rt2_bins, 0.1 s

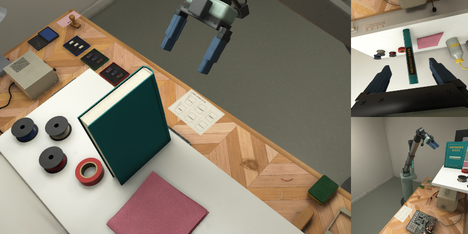R 933 203 765, 55 54 -64, -70 71 0, 94. Camera 891 733 1297, 10 -58 -81, -99 1 -13

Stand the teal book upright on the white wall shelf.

1 128 128 128 128 128 128 0
